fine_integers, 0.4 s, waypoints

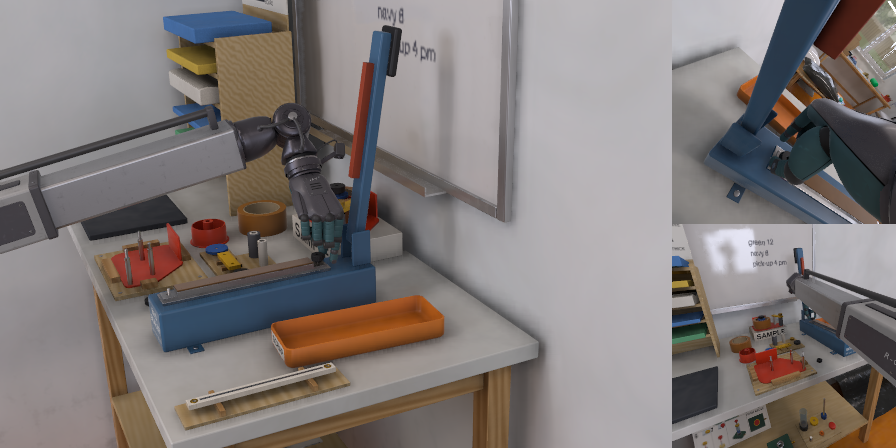R 686 -497 883, 0 1 -100, -41 -91 0, 12, tips 15 26 122, 15 69 123, 7 37 86, -9 31 78, -18 32 70. Base. Camera -313 -1432 1444, 69 63 -35, 66 -75 -4
68625,-49733,88300,-30681,6517,86,1152,1462,2613,12203,1510,6853,12294,658,3677,8646,-883,3146,7845,-1837,3218,7036,0,0,0

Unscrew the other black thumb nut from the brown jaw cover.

66462,-48147,88313,-30691,6653,89,1153,1409,2713,12217,1505,6926,12291,656,3673,8634,-887,3110,7864,-1738,3291,7038,1,6,4
